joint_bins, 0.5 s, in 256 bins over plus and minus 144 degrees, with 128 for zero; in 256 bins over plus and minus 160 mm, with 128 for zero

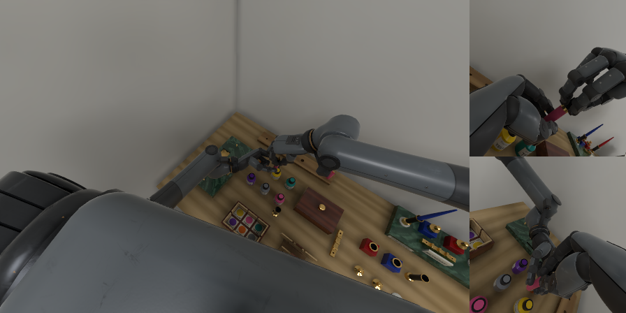R joints 59 61 -80 125 74 -39 -9, 433 -17 194, 1 -1 -100, 9 100 -1, 0, tips 16 39 123, 24 51 123, 6 59 125, -14 42 56. L joints -7 17 -19 96 110 -45 -10, 440 -13 144, -18 -98 -1, -98 18 -1, 8, tips 17 -34 123, 25 -59 124, 6 -59 124, -14 -43 56. Torso joints 791. Base. Head 20 60. Camera 113 23 729, 47 17 -87, 34 -94 0

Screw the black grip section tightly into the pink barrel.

125 128 128 130 119 128 139 0 128 128 128 128 128 128 128 128 128 128 128 128 128 128 128 128 128 128 128 0 128 128 128 128 128 128 128 128 128 128 128 128 128 128 128 128 128 128
